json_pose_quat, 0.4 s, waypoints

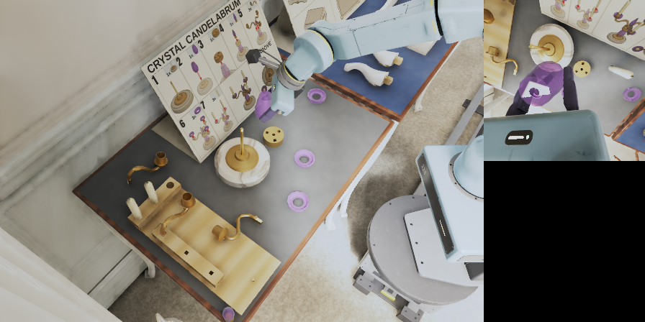R 649 -88 198, 51 -4 -86, -9 -100 0, 45. Camera 708 526 878, 0 -55 -84, -100 1 -1
{"arm": {"position": [0.649, -0.088, 0.198], "rotation": [0.009, 0.964, -0.043, 0.263], "gripper": 0.045}}

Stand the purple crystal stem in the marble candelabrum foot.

{"arm": {"position": [0.702, -0.064, 0.210], "rotation": [0.007, 0.963, -0.033, 0.268], "gripper": 0.035}}
